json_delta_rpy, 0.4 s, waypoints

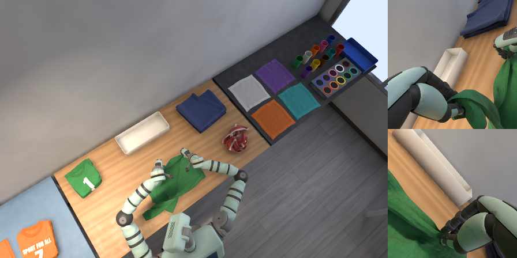R 670 -263 834, 27 3 -96, 95 13 27, 0, tips 12 29 104, 18 41 105, 3 42 106. L 613 -68 1004, 0 0 -100, -93 37 0, 0, tips 13 -31 105, 18 -41 105, 3 -39 106. Base. Camera 167 56 2662, 31 -24 -92, -50 -86 5

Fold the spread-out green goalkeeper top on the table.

{"right": {"position": {"x": -6.8, "y": -1.1, "z": 0.3}, "rotation": {"roll": 0.4, "pitch": -2.3, "yaw": 0.0}, "grip": 0.01, "thumb": {"thumb_x": 6.2, "thumb_y": 36.3, "thumb_z": -20.7}, "index": {"index_x": -3.0, "index_y": -23.8, "index_z": -14.9}, "middle": {"middle_x": 2.2, "middle_y": -14.6, "middle_z": -9.3}}, "left": {"position": {"x": -32.0, "y": 12.1, "z": -13.4}, "rotation": {"roll": 0.1, "pitch": 0.1, "yaw": -0.5}, "thumb": {"thumb_x": 5.1, "thumb_y": -37.0, "thumb_z": -22.4}, "index": {"index_x": -3.2, "index_y": 24.2, "index_z": -14.8}, "middle": {"middle_x": 1.8, "middle_y": 12.6, "middle_z": -8.1}}, "base": {"forward": 0.0, "left": 0.1, "turn_left": 0.0}}
